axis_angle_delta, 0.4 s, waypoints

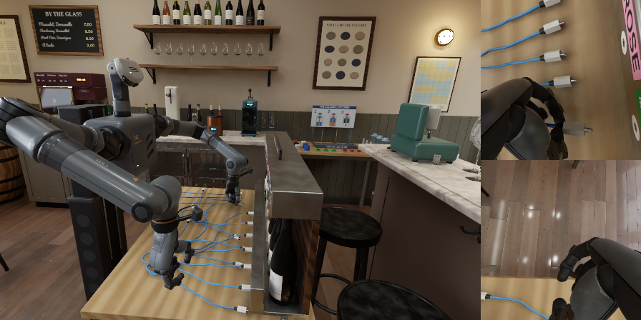R 425 -460 179, 34 50 -80, -41 -69 -60, 11, tips 17 27 107, 26 66 109, 6 43 75, -13 41 67. L 505 213 33, 28 -58 -76, 45 -62 64, 0, tips 16 -42 106, 25 -59 108, 6 -45 64, -14 -43 57. Base. Camera 601 -997 636, -7 96 -28, 100 8 2

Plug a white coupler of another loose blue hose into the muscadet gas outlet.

right position: 0.1 0.0 0.0; gripper: 1.2; thumb: 0.0 0.0 0.0; index: 0.0 0.0 0.0; middle: 0.0 0.0 0.0; ring: 0.0 0.0 -0.1
left position: 4.5 -0.1 -0.4; rotation: -0.14 0.04 0.99 4.9; gripper: 0.0; thumb: 0.4 -1.0 -0.5; index: -0.1 1.1 -0.6; middle: 0.0 0.1 0.1; ring: 0.0 0.1 0.1
base: 0.0 0.0 0.0
